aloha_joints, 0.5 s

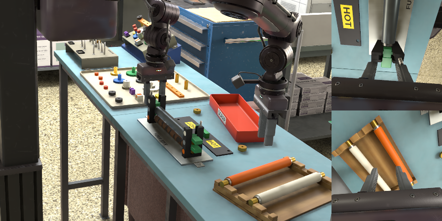R joints 96 62 -118 101 -67 -2 -37, 448 -333 143, 0 0 -100, 27 96 0, 39. L joints 85 37 -121 113 -59 -17 72, 355 146 72, 0 0 -100, -100 0 0, 38. Torso joints 931. Base. Camera -332 -1357 706, 41 83 -37, 91 -41 6
[1.480, 0.652, -2.113, 1.969, -1.035, -0.292, 1.255, 0.35, 1.673, 1.084, -2.054, 1.766, -1.174, -0.034, -0.637, 0.35, 0.931, 0.000, 0.000, 0.000]

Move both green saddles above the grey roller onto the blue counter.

[1.479, 0.654, -2.110, 1.970, -1.036, -0.292, 1.255, 0.35, 1.548, 0.971, -1.916, 2.016, -1.244, -0.168, 0.493, 0.35, 0.931, 0.000, 0.000, 0.000]
